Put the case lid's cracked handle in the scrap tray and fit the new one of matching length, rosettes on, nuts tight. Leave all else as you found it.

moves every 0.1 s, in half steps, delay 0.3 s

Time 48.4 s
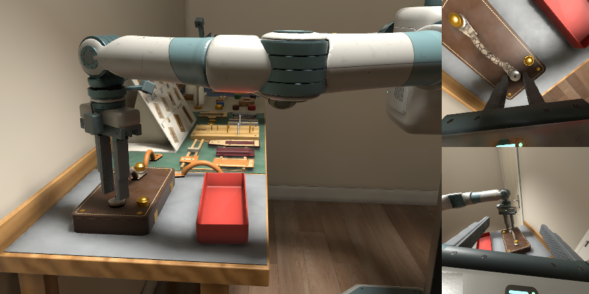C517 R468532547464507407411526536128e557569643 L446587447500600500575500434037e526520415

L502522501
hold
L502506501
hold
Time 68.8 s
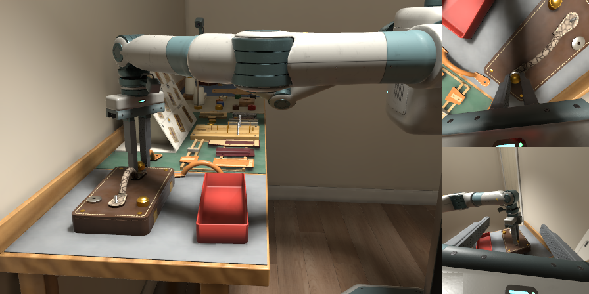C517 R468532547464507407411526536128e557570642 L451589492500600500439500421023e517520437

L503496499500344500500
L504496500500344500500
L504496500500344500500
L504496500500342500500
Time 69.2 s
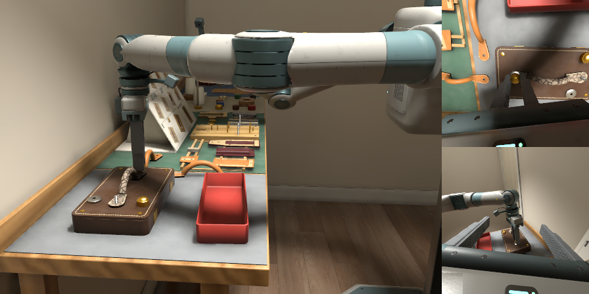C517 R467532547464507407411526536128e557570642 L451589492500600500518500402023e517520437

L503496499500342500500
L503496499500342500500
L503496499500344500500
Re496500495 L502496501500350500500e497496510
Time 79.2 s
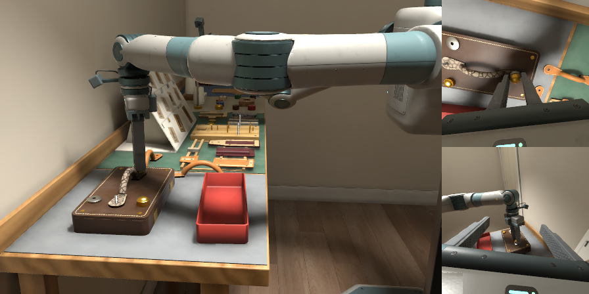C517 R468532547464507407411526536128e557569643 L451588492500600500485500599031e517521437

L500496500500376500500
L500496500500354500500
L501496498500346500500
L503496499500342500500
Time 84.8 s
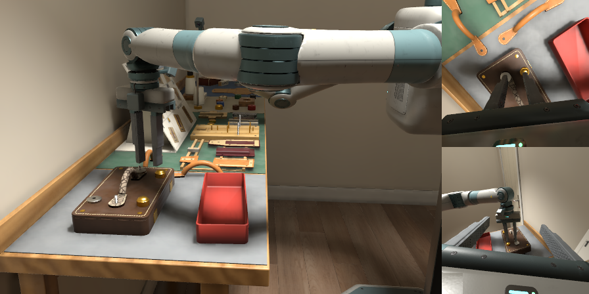C517 R468532547464507407411526536128e557569643 L456585490501600500586499449038e519519430

L497502501501506503500
hold
hold
L503498499500500500500
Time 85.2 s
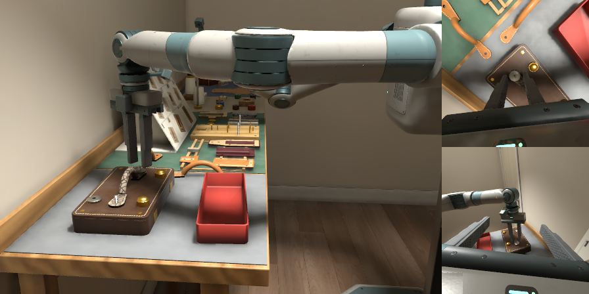C517 R468532547464507407411526536128e557569643 L451587491501600500577499437038e517519437

L503500499
L503508499
L502518501
L502524501
L502524501
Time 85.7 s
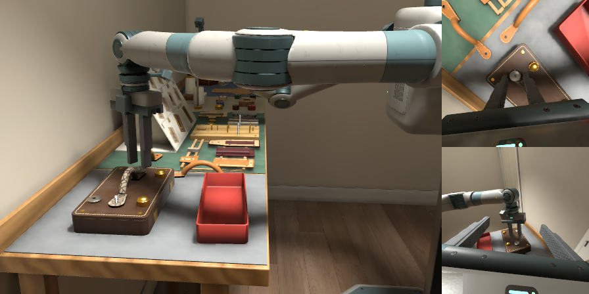C517 R468532547464507407411526536128e557569643 L451587491500600500577500436038e517520437

hold
L503508499
hold
L503500499500500500462
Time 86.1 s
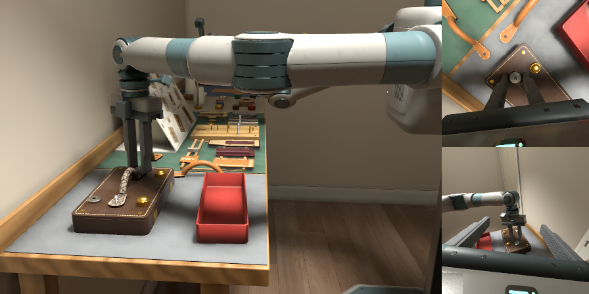C517 R468532547464507407411526536128e557569643 L451590492500600500577500436038e517521437

hold
hold
hold
hold
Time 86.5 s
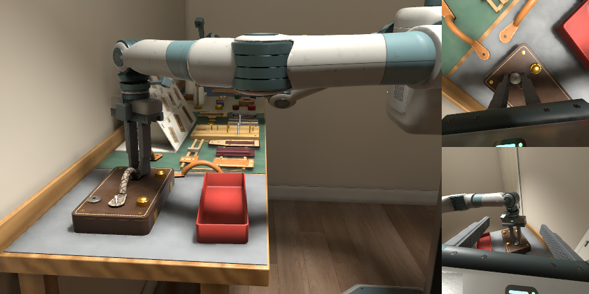C517 R468532547464507407411526536128e557569643 L451591492500600500577500436029e517522437

hold
L502490501502516501500
L502480501502532501500
L500466500502546501500
L498460499500552500500
L485466494500554500500
L465478492500554500500
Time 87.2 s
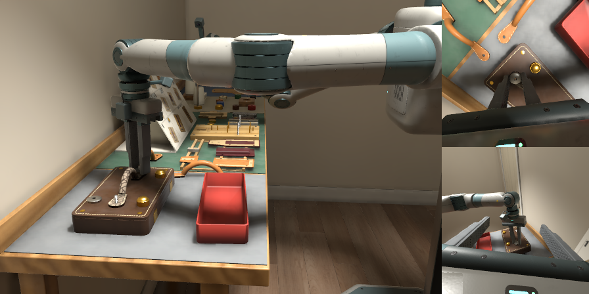C517 R467532547464507407411526536128e557569643 L451591492500600500573500432029e517522437

L443494487500554500500
L431508485499554502500
L439524487499554502500
L457536490499552502500
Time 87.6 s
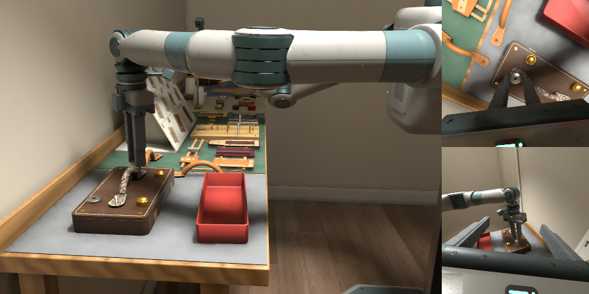C517 R468532547464507407411526536128e557569643 L449586491501600500551500414029e516519439

L477536492499546502500
L491530495499536502510
L499518497501524503500
hold
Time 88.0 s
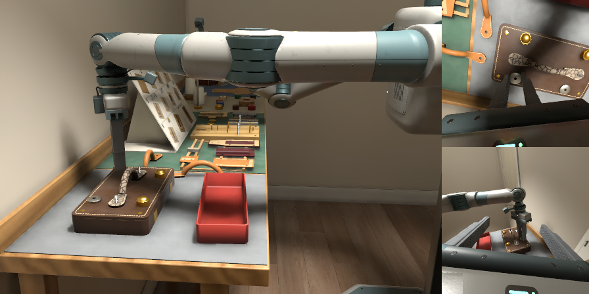C517 R467532547464507407411526536128e557569643 L439588489501600500525500403029e514520449

hold
hold
hold
L503490499
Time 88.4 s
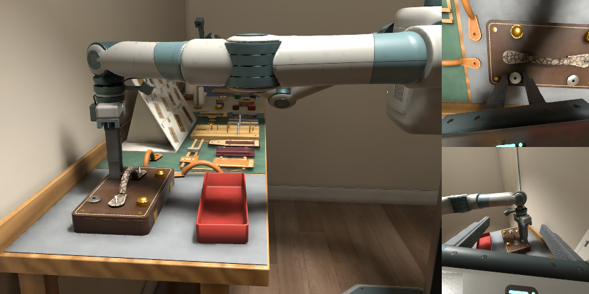C517 R468532547464507407411526536128e557569643 L438592489500600500509500400039e514523450

L501482498499504502517
L499464497498534512500
L500450496495570525500
L508432486491598534500
L520422477486612538500
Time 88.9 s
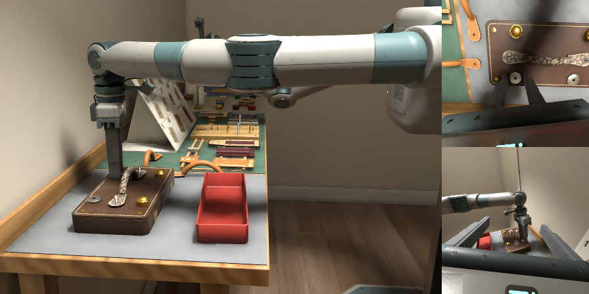C517 R468532547464507407411526536128e557569643 L437591489500600500507500400054e514522449

L538424459479616539500
L556436444474616538500
L569458433465614538500
L576476428461612538500e575488359
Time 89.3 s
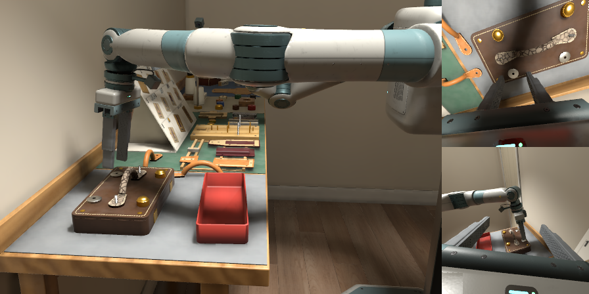C517 R468532547464507407410526536128e557569643 L438582487482598499460492409056e519516431

L572490432454610538500e575492377
L560498441450606537500e573494392
L538508459453588531500e551506428
L518514476461568524500e534506455
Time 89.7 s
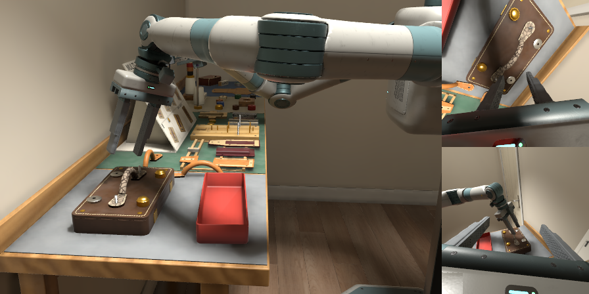C517 R468532547464507407411526536128e557569643 L448575477461592499420465451056e530513409

L506512489475542516500e516506479
L500508496486522508500e507504492
Le501502498
hold
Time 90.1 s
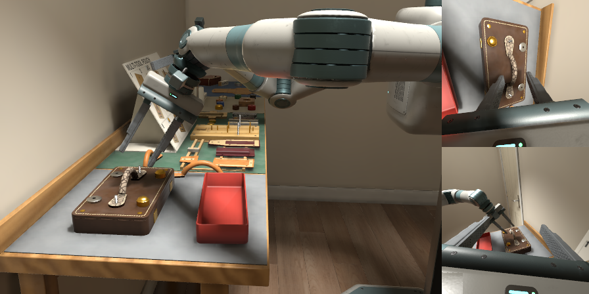C517 R468532547464507407411526536128e557569643 L453576470445584500416445501056e537513399

hold
hold
L491512500500500500486
L481528501500498500477
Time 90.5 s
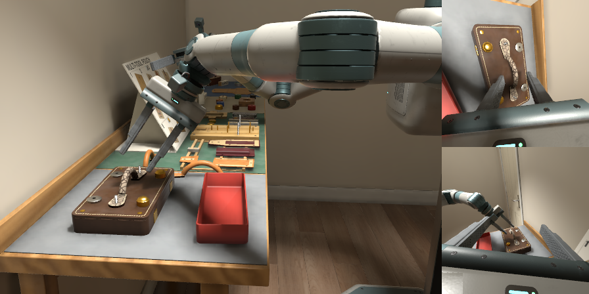C517 R467532547464507407411526536128e557569643 L453577470443582500418443508056e538513398

L471542502
L470546501500498500497
L474538502
L482528499500500500500
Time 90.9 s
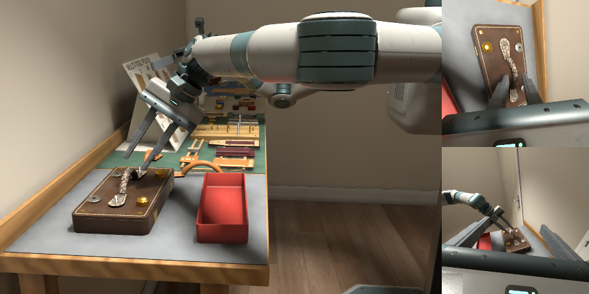C517 R468532547464507407411526536128e557569643 L452579469443582500418444508033e537514399

hold
hold
hold
L502498501500500500470
